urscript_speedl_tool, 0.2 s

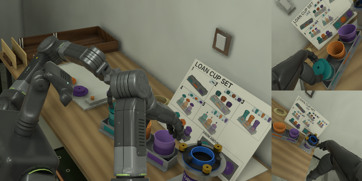R 105 636 824, 0 100 0, 87 0 50, 96, tips 15 -12 123, 21 106 124, 4 106 125, -13 107 122, -28 104 102. L 3 792 1215, 0 100 0, -91 0 -41, 44, tips 15 -17 124, 24 -77 125, 6 -76 125, -10 -42 56, -22 -42 51. Base. Camera 1759, 4 51 86, 100 -8 0

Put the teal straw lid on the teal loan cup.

speedl(in_tool([0.000, 0.000, 0.000, 0.00, 0.00, 0.00]), a=5) # right
rq_move(0) # right
set_thumb([0.000, 0.000, 0.000]) # right
set_index([0.000, 0.000, 0.000]) # right
set_middle([0.000, 0.000, 0.000]) # right
set_ring([0.000, 0.000, 0.000]) # right
set_little([0.000, 0.000, 0.000]) # right
speedl(in_tool([0.001, -0.001, 0.033, 0.00, 0.00, 0.00]), a=5) # left
rq_move(177) # left
set_thumb([0.000, 0.000, 0.000]) # left
set_index([0.000, 0.000, 0.000]) # left
set_middle([0.000, 0.000, 0.000]) # left
set_ring([0.000, 0.000, 0.000]) # left
set_little([0.000, 0.000, 0.000]) # left
set_base([0.000, 0.000, 0.00])
